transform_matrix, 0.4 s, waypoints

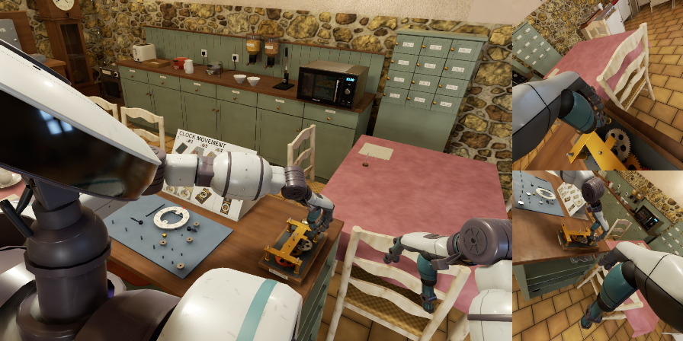R 496 -455 251, 0 0 -100, 87 50 -1, 119, tips 21 -14 152, 30 130 154, 6 130 155. L 797 -215 99, 3 -1 -100, -75 66 -3, 11, tips 26 -44 153, 34 -76 155, 8 -73 153. Base. Camera -109 -245 837, 83 25 -50, 30 -95 3
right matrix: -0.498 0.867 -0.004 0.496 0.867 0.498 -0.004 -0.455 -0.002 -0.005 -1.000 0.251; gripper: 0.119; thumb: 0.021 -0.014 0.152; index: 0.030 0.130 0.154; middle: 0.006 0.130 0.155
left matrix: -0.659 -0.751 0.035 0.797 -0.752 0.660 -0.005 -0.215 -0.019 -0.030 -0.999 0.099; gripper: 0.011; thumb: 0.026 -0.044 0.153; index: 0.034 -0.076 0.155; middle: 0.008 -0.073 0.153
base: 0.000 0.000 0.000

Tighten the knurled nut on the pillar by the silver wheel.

right matrix: -0.498 0.867 -0.004 0.495 0.867 0.498 -0.004 -0.456 -0.001 -0.006 -1.000 0.251
left matrix: -0.912 -0.410 0.025 0.798 -0.411 0.911 -0.030 -0.215 -0.010 -0.037 -0.999 0.100; gripper: 0.000; thumb: 0.019 -0.062 0.146; index: 0.032 -0.062 0.150; middle: 0.008 -0.066 0.151
